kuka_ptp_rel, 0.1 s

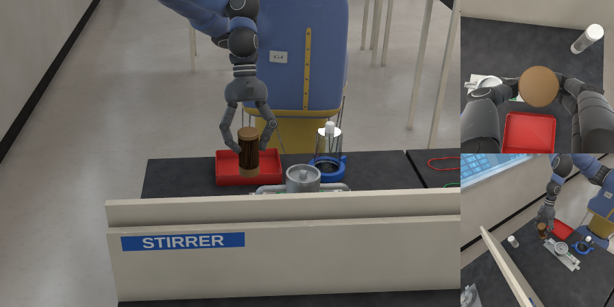R joints 135 31 -120 110 -61 10 -112, 818 -105 218, 43 9 -90, 18 -98 -1, 45, tips 0 -34 176, 15 32 178, -15 34 178. Torso joints 456. Base. Camera 2075 6 958, -85 -11 -52, -11 99 -3

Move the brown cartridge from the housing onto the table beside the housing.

PTP_REL {A1 -0.18, A2 0.88, A3 -0.95, A4 -0.58, A5 -0.14, A6 -0.31, A7 -0.28}
GRIP(30.3)
